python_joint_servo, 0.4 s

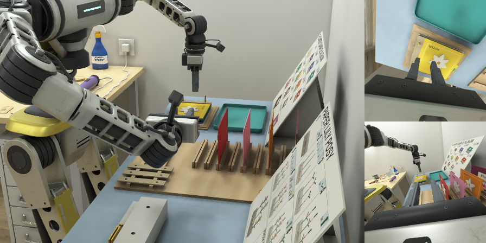R joints 81 46 -121 90 16 61 -133, 391 -62 184, -20 98 0, 98 20 0, 28. L joints 85 111 -112 131 -107 69 -138, 212 423 88, 0 0 -100, 34 -94 0, 28. Torso joints 458. Base. Camera 853 -1041 585, -40 84 -36, 91 42 -1
right.servo_j([1.414, 0.801, -2.103, 1.569, 0.286, 1.071, -2.322])
right.gripper.move(0.028)
left.servo_j([1.482, 1.944, -1.950, 2.287, -1.864, 1.210, -2.400])
left.gripper.move(0.028)
torso.move(0.458)
base.move(0.000, 0.000, 0.000)

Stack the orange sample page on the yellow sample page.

left.servo_j([1.530, 1.742, -1.880, 2.358, -1.821, 1.328, -1.844])
